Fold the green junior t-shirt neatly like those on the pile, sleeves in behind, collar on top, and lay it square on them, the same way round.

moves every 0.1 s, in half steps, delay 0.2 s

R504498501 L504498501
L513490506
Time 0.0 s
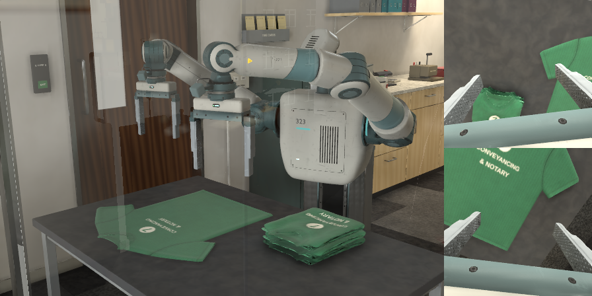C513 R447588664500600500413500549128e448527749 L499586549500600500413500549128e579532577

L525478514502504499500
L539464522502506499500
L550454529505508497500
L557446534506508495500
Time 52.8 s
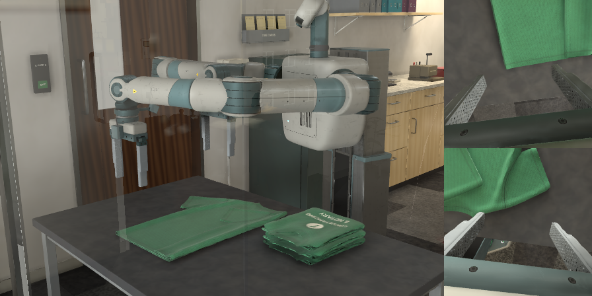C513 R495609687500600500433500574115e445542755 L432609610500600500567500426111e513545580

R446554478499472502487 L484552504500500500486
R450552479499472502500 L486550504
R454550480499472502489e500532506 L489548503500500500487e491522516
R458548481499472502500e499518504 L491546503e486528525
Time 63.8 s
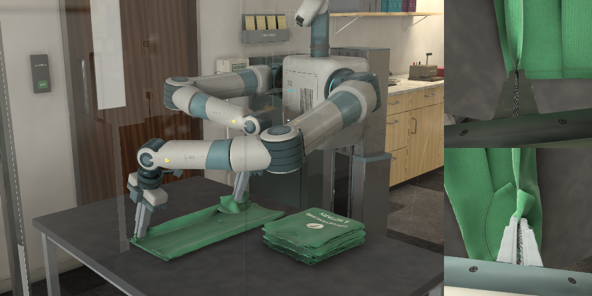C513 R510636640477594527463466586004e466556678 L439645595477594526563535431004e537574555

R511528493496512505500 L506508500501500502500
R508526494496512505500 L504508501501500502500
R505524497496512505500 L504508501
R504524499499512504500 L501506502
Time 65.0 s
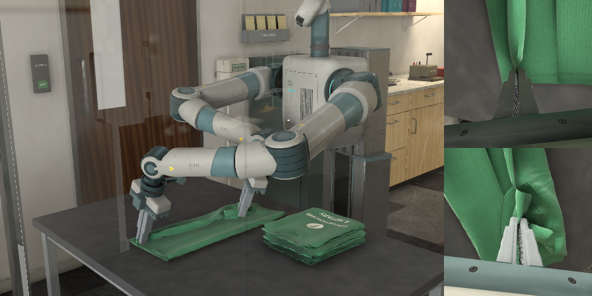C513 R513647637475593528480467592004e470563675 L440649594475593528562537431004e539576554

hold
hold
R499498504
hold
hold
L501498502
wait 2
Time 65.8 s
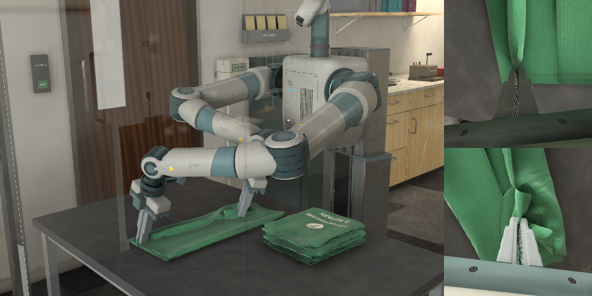C513 R512647638475593528480467592004e470563675 L440649594475593528562537431004e539576554

R493486510499494498500 L498494506498500499500
R485474521498488493500 L495490509495500496500
R479464529497482491500 L492486512493500494500
R478464533495480490500 L490484514492500493500
R478464531495480490500 L490484512492500493500
R481468530495482490500 L493486510492500493500
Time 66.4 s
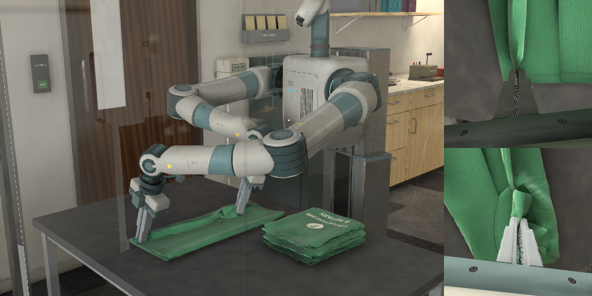C513 R510643641477594525472469591004e464560681 L439648595477594526563534430004e536574556

R479468529497482489500 L493486510492500493500
R478470531497482491500 L493486510492500493500
R478472531497480491500 L492488512492500493500
R478476531497480491500 L492488512492500493500
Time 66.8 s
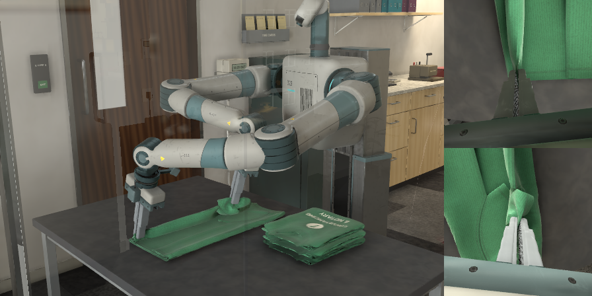C513 R506638645480596520461474588004e458556690 L438646597481596521564528429004e531572560

R479478529497482489500 L492488514492500493500
R477480529497482489500 L492490512492500493500
R477482529495482490500 L492492512492500493500
R479484529495482490500 L493492510492500493500
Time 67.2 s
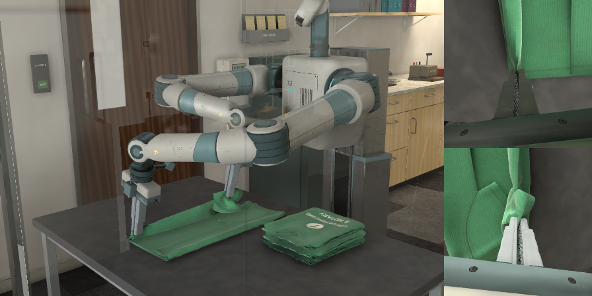C513 R502634650484597516449478583004e453554700 L436644599485598516565522428004e527569564

R479488527495480490500 L493492510492500493500
R479490527497480491500e477492564 L492494512492500493500
R479492527497480491500 L493496510492500493500
R479494527497482491500 L492496512492500493500
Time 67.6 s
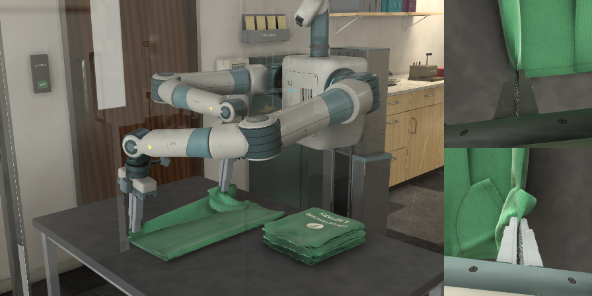C513 R498631655488599511439484578004e449552711 L434643600489599512566516427004e522568568

R479496527496482493500 L493496510
R478498525496484493500 L494498513495500496500
R478500525497482495500 L493498510495500496500
R480502525497484497500 L492498512495500496500
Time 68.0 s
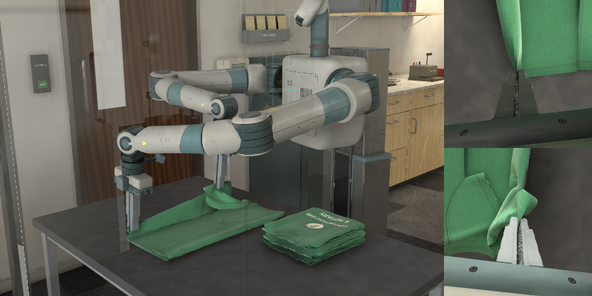C513 R494631659493599507430490571004e447552721 L433643602493599508567510426004e519566573

R480504525497482497500 L493500510495500496500
R478506525497484497500 L495500511
R478508525497482497500 L495500511497500497500
R478510525497484497500 L493500510497500497500
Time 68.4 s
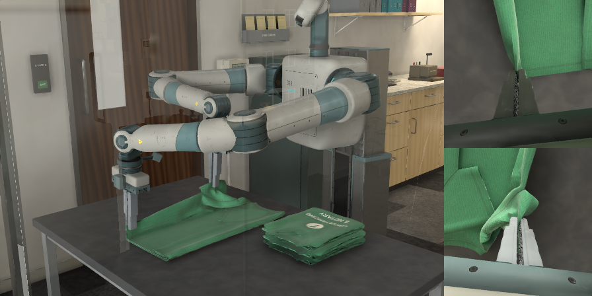C513 R490631663495600505423493563004e445553729 L431643604495600505567507426004e516566577

R479510523497484497500 L493502510495500496500
R479512523497484497500 L493504510495500496500
R477514522497482497500 L495504511495500496500
R477516522497482497500 L495504511495500496500
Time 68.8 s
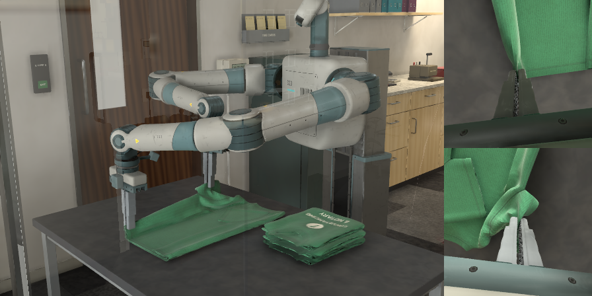C513 R486633667496600502417496555004e444554738 L430644606497600503567504426004e513566581

R477518522495482496500 L495504511
R479520523497484497500 L493506510497500497500
R479522523497484497500 L495506511497500497500
R477524520497484497500 L495508511495500496500
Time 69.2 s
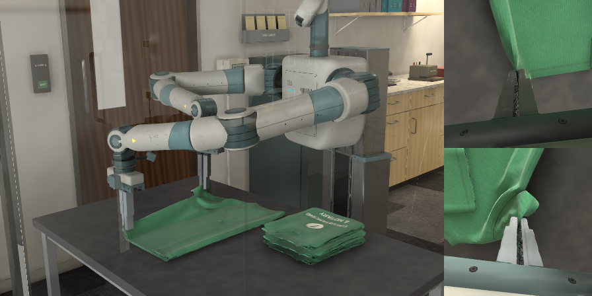C513 R482636671499600500411499546004e444557747 L428645608499600500567501426004e510566586

R477526520497482497500 L495508511495500496500
R478528518495482496500 L495508511495500496500
R477530520497484497500 L495508509
R477532520497484497500 L495510509497500497500
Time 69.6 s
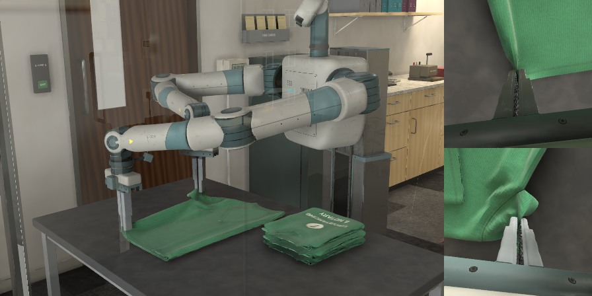C513 R477641675501600498407502537004e445559754 L427646609502600498567497426004e508567592

R478534518497484497500 L495512509497500497500
R480536517497484497500 L495512509495500496500
R486526512496488499500
L501502504
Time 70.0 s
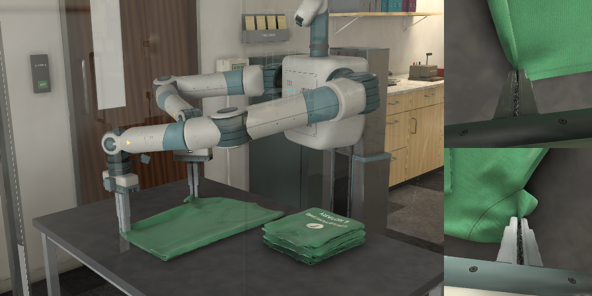C513 R473647678504600496404505528004e446563761 L425649611504600496567495426004e505568598

hold
hold
hold
hold
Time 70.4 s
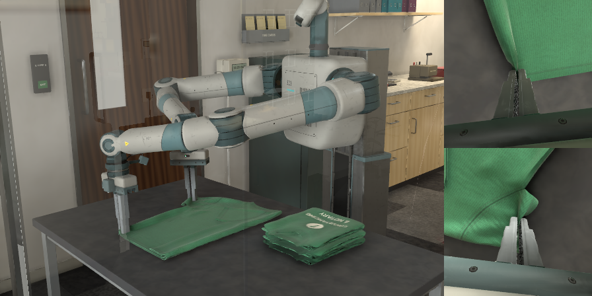C513 R472649680504600495403505524004e447564763 L425650612505600495567493426004e505568599

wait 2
R503496497e498494491
hold
R503498497
hold
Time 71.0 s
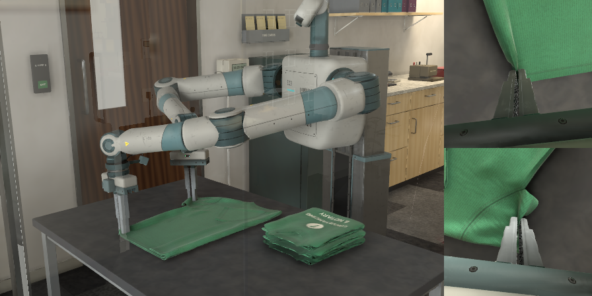C513 R472649679504600494403505524004e446563762 L425650612505600495567493426004e505568599

hold
hold
R507490496502504501500 L502496499502500501500
R511484493504508501500
R514480489504510501500 L503496497503500503500
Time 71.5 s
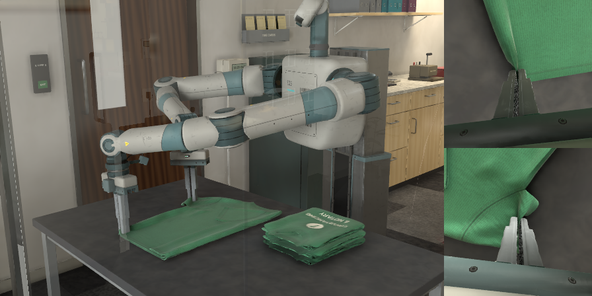C513 R472649679504600495403505525004e446563762 L424649612504600495567493426004e505568599

R516480488504512501500 L505496497
R516480488504512501500
R516480488503512503500 L507496498501500502500
R517482486503512503500 L505494497503500503500
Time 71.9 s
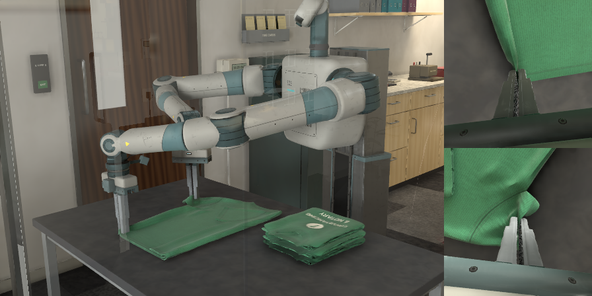C513 R474646677503600497405504531004e446561758 L424649612503600496567495426004e505568597

R517482484503512503500 L505494497
R517484484504512501500 L507494498504500501500
R517484484504510501500 L507496496
R517486484504510501500 L507496496503500503500e503494489
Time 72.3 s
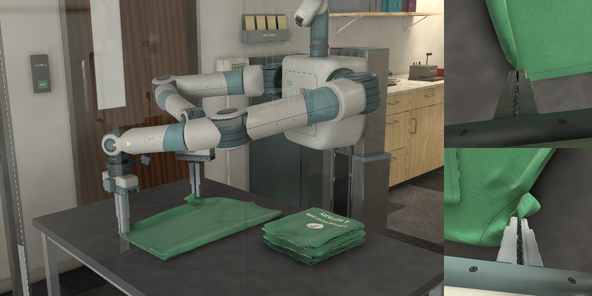C513 R476643675501600499407502538004e445560753 L425649611502600498567497426004e506568595

R519488485503512503500 L506496495e502494492
R520488483503514503500 L506494495503500503500
R520490481503518505500 L506494495
R520490481505520506500 L507494496503500503500
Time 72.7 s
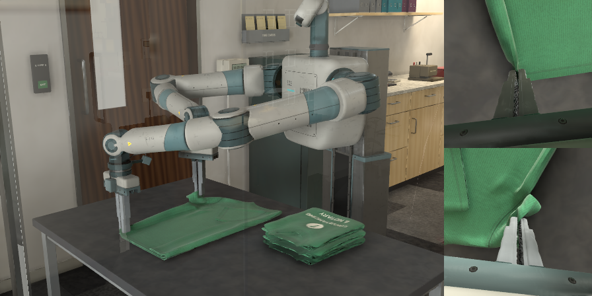C513 R479641672500600501410500544004e444559748 L425648611501600499567499426004e507567592

R522490482505520506500 L507494496505500504500
R523490480505520506500 L508492494505500506500
R523490478505520506500 L508492494505500506500
R525490478503520505500 L509492492505500506500
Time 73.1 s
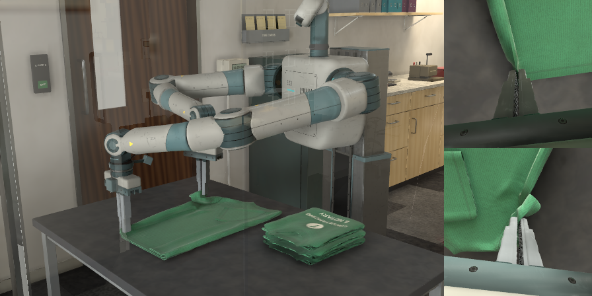C513 R483640669497600504417495556004e444559740 L426648610498600502567503426004e509567588

R525492478503520505500 L509492492505500504500
R525492478505520506500 L511494493505500504500
R524494476505520506500 L511494491505500504500
R524494476505520506500 L511494491505500504500
